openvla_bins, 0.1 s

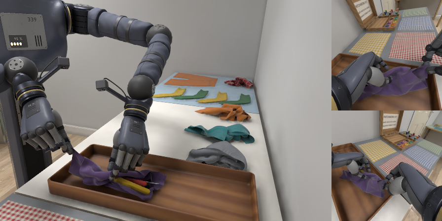R -230 91 576, 43 81 40, 24 33 -91, 0, tips 15 41 123, 17 53 124, 7 45 63, -10 42 56, -22 42 51. L -128 144 583, -43 89 18, -32 -33 89, 12, tips 15 -28 124, 15 -66 126, 7 -43 74, -10 -40 66, -21 -39 60. Base. Camera 401, 4 -94 -34

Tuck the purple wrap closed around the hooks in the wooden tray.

128 128 128 128 128 128 0 128 128 128 128 128 128 128 128 128 128 128 128 128 128 128 128 128 128 128 128 128 31 128 128 128 128 128 128 128 128 128 128 128 128 128 128 128 128 128 128
